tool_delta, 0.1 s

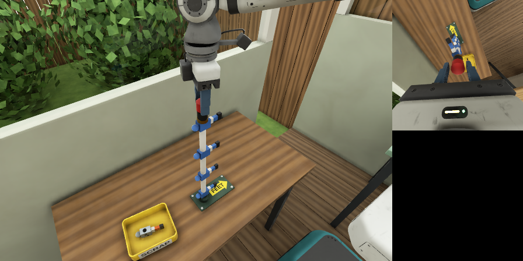R 6 298 417, 0 100 0, 24 0 -97, 41. Camera 751, -2 68 73, 100 3 0

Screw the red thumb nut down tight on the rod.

R500500500500500436500
